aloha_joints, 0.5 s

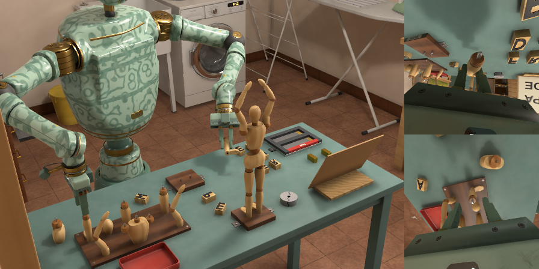R joints 98 72 -110 87 -113 85 -82, 455 -487 145, 1 0 -100, -95 31 -1, 49. L joints 75 48 -101 108 54 -37 44, 503 121 96, 46 -49 -74, 73 68 1, 21. Torso joints 364. Base. Camera 1588 -1140 1049, -61 63 -48, 74 67 -4
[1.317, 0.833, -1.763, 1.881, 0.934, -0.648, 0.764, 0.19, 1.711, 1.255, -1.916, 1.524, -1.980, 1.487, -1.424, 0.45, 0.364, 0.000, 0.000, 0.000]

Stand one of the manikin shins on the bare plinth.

[1.345, 0.844, -1.761, 1.907, 0.967, -0.670, 0.764, 0.07, 1.712, 1.256, -1.916, 1.525, -1.980, 1.487, -1.424, 0.45, 0.364, 0.000, 0.000, 0.000]
